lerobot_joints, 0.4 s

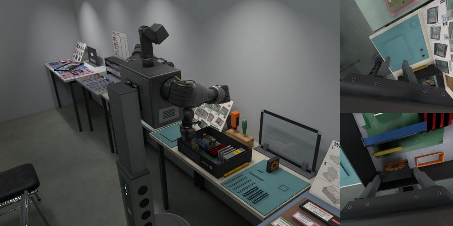R joints 72 -13 -118 98 -69 -21 20, 305 47 88, 0 0 -100, 3 -100 0, 90. L joints 101 59 -123 130 -68 -11 -150, 372 374 232, 0 0 -100, 80 -61 0, 33. Torso joints 878. Base. Camera -601 -1277 1054, 46 78 -42, 84 -53 -7
{"right_j1.pos": 71.8, "right_j2.pos": -13.4, "right_j3.pos": -117.5, "right_j4.pos": 97.6, "right_j5.pos": -69.1, "right_j6.pos": -20.6, "right_j7.pos": 20.0, "right_grip.pos": 81, "left_j1.pos": 101.1, "left_j2.pos": 58.8, "left_j3.pos": -123.4, "left_j4.pos": 129.7, "left_j5.pos": -67.7, "left_j6.pos": -10.5, "left_j7.pos": -150.2, "left_grip.pos": 30, "t1.pos": 878.3, "forward.pos": 0.0, "left.pos": 0.0, "turn_left.pos": 0.0}

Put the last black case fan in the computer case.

{"right_j1.pos": 79.2, "right_j2.pos": -4.2, "right_j3.pos": -115.9, "right_j4.pos": 107.6, "right_j5.pos": -69.1, "right_j6.pos": -17.6, "right_j7.pos": 30.8, "right_grip.pos": 91, "left_j1.pos": 101.1, "left_j2.pos": 58.5, "left_j3.pos": -123.4, "left_j4.pos": 129.6, "left_j5.pos": -67.7, "left_j6.pos": -10.5, "left_j7.pos": -149.9, "left_grip.pos": 30, "t1.pos": 878.7, "forward.pos": 0.1, "left.pos": 0.0, "turn_left.pos": 0.0}
